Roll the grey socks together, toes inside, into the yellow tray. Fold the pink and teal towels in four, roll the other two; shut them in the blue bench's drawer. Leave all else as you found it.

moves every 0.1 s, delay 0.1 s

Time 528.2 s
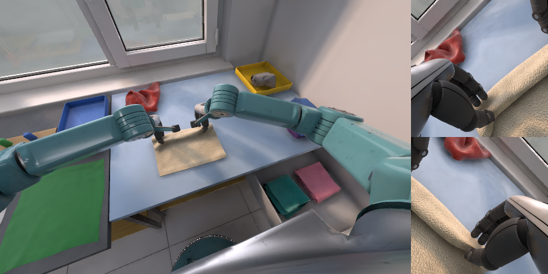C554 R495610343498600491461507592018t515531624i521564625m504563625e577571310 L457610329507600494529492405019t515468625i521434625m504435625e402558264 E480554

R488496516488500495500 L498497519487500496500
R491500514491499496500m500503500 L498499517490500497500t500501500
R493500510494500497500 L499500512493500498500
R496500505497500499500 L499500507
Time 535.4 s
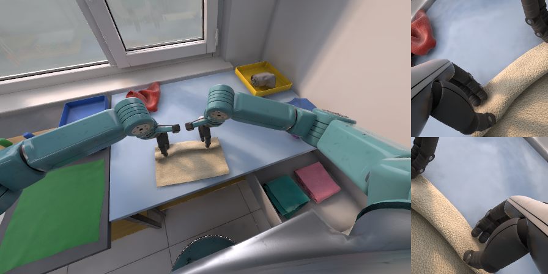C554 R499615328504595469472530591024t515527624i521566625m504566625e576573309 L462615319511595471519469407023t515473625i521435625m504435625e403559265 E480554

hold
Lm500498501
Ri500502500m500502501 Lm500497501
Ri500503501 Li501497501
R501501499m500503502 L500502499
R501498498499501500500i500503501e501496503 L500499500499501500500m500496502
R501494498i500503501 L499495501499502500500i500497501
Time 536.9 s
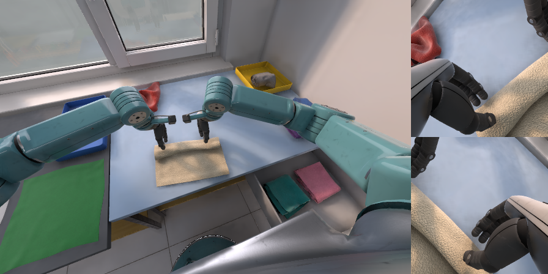C554 R497611331502595469475531592025t515527624i521567625m504567625e574571311 L460611324509595470515469406024t515473625i521433626m504433625e404556266 E480554

R500510500 L500510500
R500506499 L500506499
R500503500
R500501500 L500501500
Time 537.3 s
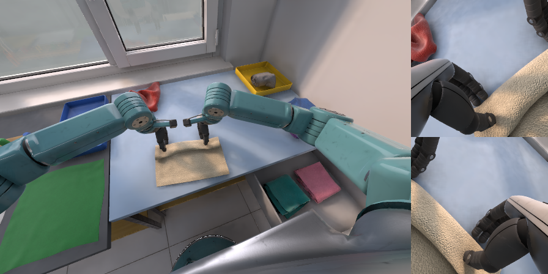C554 R497616331502595469475531592025t515527624i521567625m504567625e574572310 L460616324509595470515469406024t515473625i521433626m504433625e404558266 E480554

hold
hold
Lt500497500i500504500m500503500
Lt500495500i500506500m500505500
L500500499t500495500i500507500m500505500
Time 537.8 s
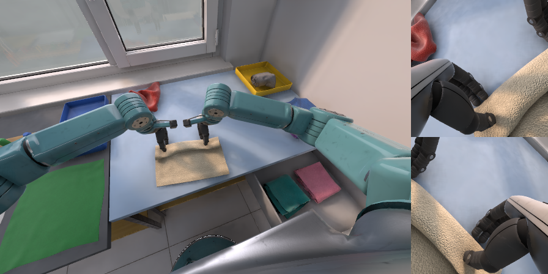C554 R497616331502595469475530592025t515527624i521567625m504567625e574573310 L460616324509595470515469406023t515472625i521434626m504434625e404558266 E480554

R500500499 Lt500495500i500507500m500505500
Lt500495500i500507500m500505500
Lt500495500i500507500m500505500
Lt500495500i500507499m500505500
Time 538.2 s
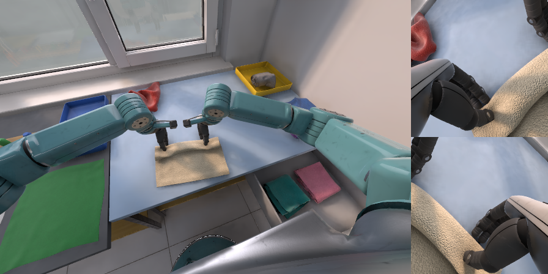C554 R497616331502595469475530592025t515527624i521567625m504567625e574573310 L460616324509595470515469406009t515466625i521443626m504441625e404558266 E480554

Lt500494500i500508499m500505500
Lt500494499i500507498m500505500
Lt500492499i499506498m500506500
Lt500495499i499503499m500506500
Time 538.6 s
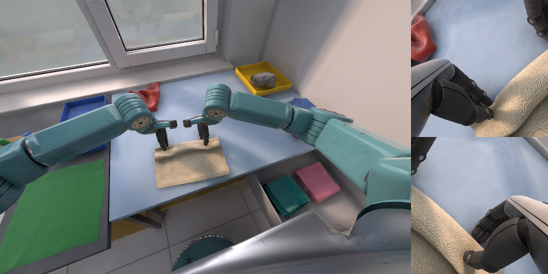C554 R497616331502595469475530592025t515527624i521567625m504567625e574573310 L460616324509595470515469406002t516463626i522447626m504446626e404558266 E480554

Lt500494498i499504498m500502499
Lt501489497i499506498m500502498
Lt502484496i499509497m500503498
Lt502482495i499509497m500504498
hold
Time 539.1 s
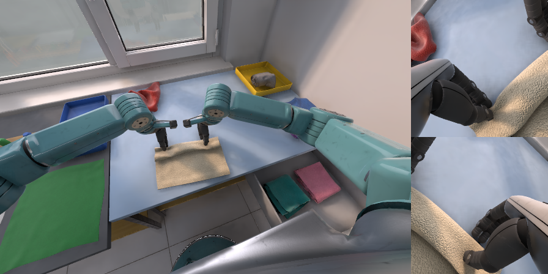C554 R497616331502595469475530592025t515527624i521567625m504567625e574573310 L460616324509595470515469406000t514464626i522451625m504449626e404558266 E480554

Li498510496m501504498
hold
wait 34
L500500499
R501499499
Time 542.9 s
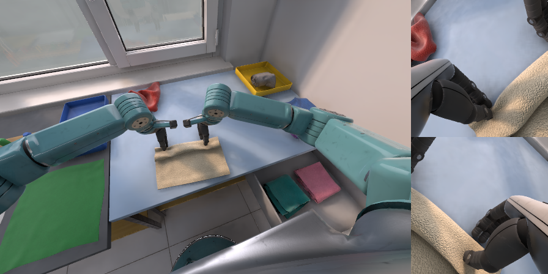C554 R497616331502595469475530592025t515527624i521567625m504567625e574573310 L460616324509595470515469406000t514463626i521452625m504450626e404558266 E480554

L501500499
R500500499 L501500499
R500500499
R500500499 L500500499
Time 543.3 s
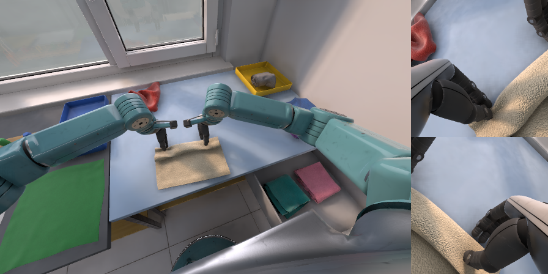C554 R497616331502595469475530592025t515527624i521567625m504567625e574573310 L460616323509595470515469406000t514463626i521452625m504450626e404558266 E480554

R500500499 L500500498
R500500499
R500500499 L500500499
R501500499
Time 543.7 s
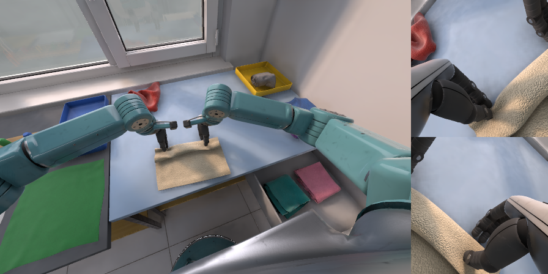C554 R497616330502595469475530592025t515527624i521567625m504567625e574573310 L460616323509595470515469406000t514463626i521452625m504450626e404558265 E480554

R501500499 L500500499
hold
hold
hold
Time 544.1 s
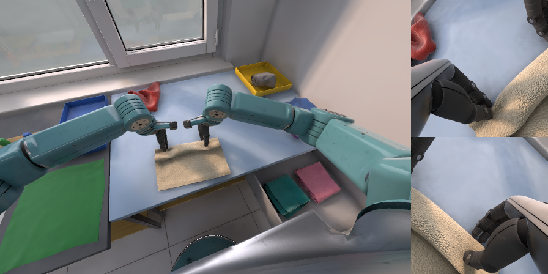C554 R498616330502595469475530592025t515527624i521567625m504567625e575573310 L460616323509595470515469406000t514463626i521452625m504450626e404558265 E480554

R500499500501499500500 L501499499501500500500t502486495i499507497m500502498
R500497499502499500500 L502498497502499500500t502495497i500497500m500495499
R501497499503499501500 L502497496503498500500t501506499i500486501m500488500
R501497499503498501500 L502497496503498500500t501509499i500483501m500485501
R500498500503498501500 L501497497503499501500t501511499i500483499
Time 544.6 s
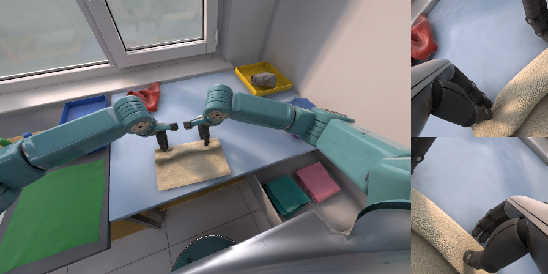C554 R498615330502596472474528592025t515527624i521567625m504567625e575573310 L461615322510596473517472406002t514463625i521448626m504445625e403558265 E480554

R500498500503499501500 L501498497503499501500t501506500i500491499
R500500499503499501500 L501500498503499501500i500497500
R501502499503499501500 L501502498503499500500m500500499
R500503500503500501500 L501503499503500500500
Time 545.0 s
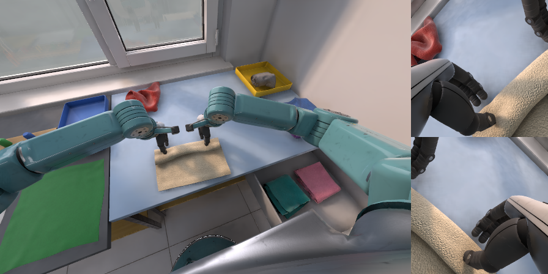C554 R498614330501597476471523593025t515527624i521567625m504567625e577573309 L461614321509597477519476405025t515473624i521433625m504434626e402559264 E480554

R500503500503500501500 L500504499503500501500
R500504500503500501500 L500504500503500501500
R500504499503500501500 L500504500503500501500
L500502500502500500500
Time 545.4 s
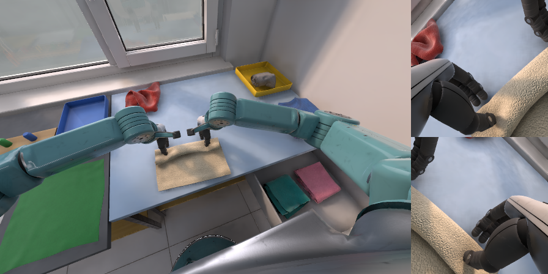C554 R498615330500598480471519594025t515527624i521567625m504567625e578573308 L461616321508598482519481404024t515473625i521433626m504434625e401560263 E480554

R500501500
hold
Lt499500500
Rt500501501
R500501499503500501500t500504500i500496500m500495500 L500501499503500501500t500494500i500506500m500504501
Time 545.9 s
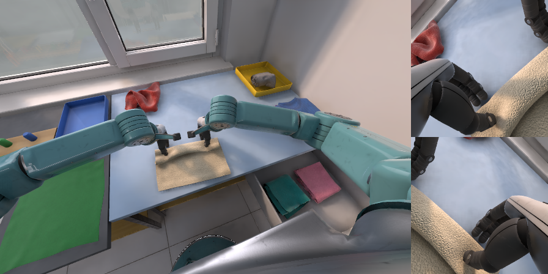C554 R498616330499598482471517594025t515527624i521567625m504567625e578574308 L461616321508598484519482403024t515473625i521433626m504434625e401560263 E480554

R501502498509500502500 L500502498509500502500
R501502497509500503500t500506500i500496500m500495500 L500502497510500502500t500494500i500506500m500505500
R501502497505500502500i500496500m500495500 L501502497t500494500i500506500m500506500
Rt500505500i500496500m500495500 Lt500494500i500506500m500506500e499498500
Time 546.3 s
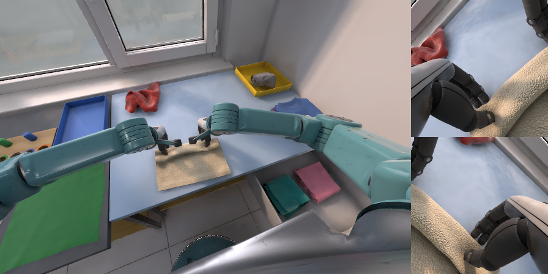C554 R498616330497600491470508595018t515529624i521563625m504562625e580575307 L461616320506600493519492402015t515469625i521439626m504438626e400562261 E480554

R501503499t500506500i500496500m500495500 L500502499t500493499i500507499m500506499
R501503499t500507500i500495500m500495500 L500502499t500497499i500508499m500506499
R501503499t500507499i500495500m500494500 L500502498t500499499i500507499m500506499
R501503499t500502499i500495500m500494500 Li500506499m500505500
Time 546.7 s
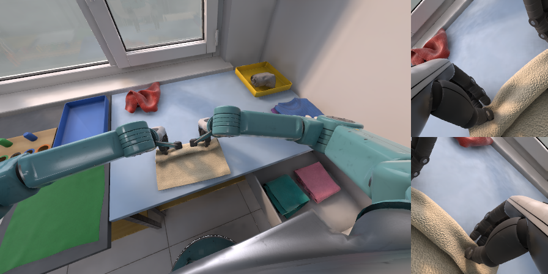C554 R498616329496600492470507595009t515533625i521558625m504556626e580575306 L461616320506600494519493402005t515465625i521446626m504445625e400561261 E480554

Ri500494500m500494499 L500502498i500506499m500505500
R501503499i500494499m500493499 Lm500505500
R501503498i500493499 L501502498t500495499i499502499m500501499
Rt500504499i500497499m500498499 L501502498t500489497i499505498m500502498
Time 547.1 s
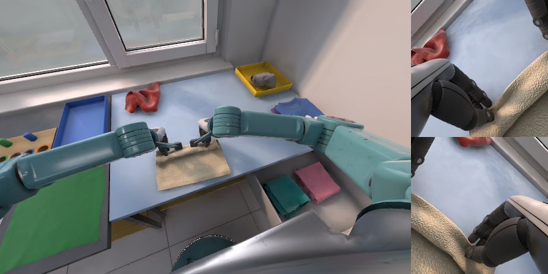C554 R498616329496600492470507595005t515533625i521554626m504552626e581575306 L461616319506600494520493402003t515467625i522450626m504449626e399561261 E480554

R501503498t501509498i499494498m501497498 Lt501484495i499509496m500504497
R501502498t501515496i499491497m501495497 L500502498t501484495i499510496
Rt501517495i499492497m501493497
hold
